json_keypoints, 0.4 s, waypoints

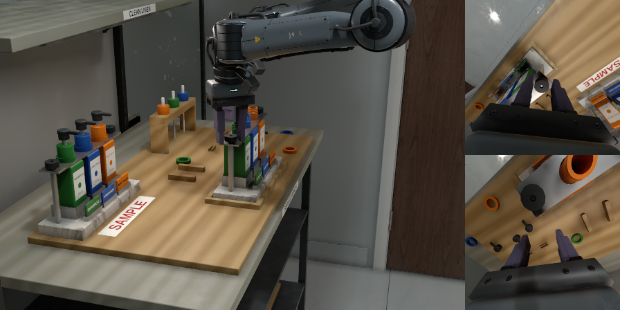R 409 -98 143, 0 0 -100, 38 93 0, 52. L 340 170 170, 0 0 -100, 81 59 0, 37. Base. Camera -42 1366 580, 28 -90 -34, -95 -30 0
{"right": {"points": [409.5, -98.3, 262.9, 395.6, -132.0, 143.0, 423.0, -64.9, 142.8]}, "left": {"points": [339.8, 170.4, 290.1, 362.7, 186.8, 170.0, 316.6, 153.4, 170.2]}, "base": [0.0, 0.0, 0.000]}

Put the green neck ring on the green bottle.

{"right": {"points": [429.6, -107.8, 211.6, 429.4, -144.5, 91.8, 429.3, -72.1, 91.5]}, "left": {"points": [309.2, 210.4, 327.5, 327.0, 232.0, 207.4, 291.0, 187.9, 207.6]}, "base": [0.2, 0.1, 0.000]}
